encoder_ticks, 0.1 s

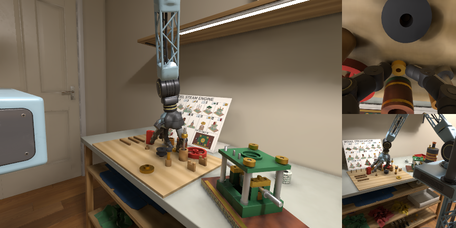R joints -1 46 15 113 -54 17 -28, 699 133 834, 21 -1 -98, 1 100 -1, 19, tips 0 -23 176, 30 122 159, 0 19 178, -30 123 159. Torso joints 546. Camera 132 -349 1096, 73 66 -15, 68 -74 5
2038,2566,2223,3333,1438,2246,1727,19,0,-23,176,30,122,159,0,19,178,-30,123,159,546

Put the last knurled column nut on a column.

2050,2558,2236,3336,1446,2253,1716,4,0,-13,173,30,115,165,0,6,173,-30,115,165,546
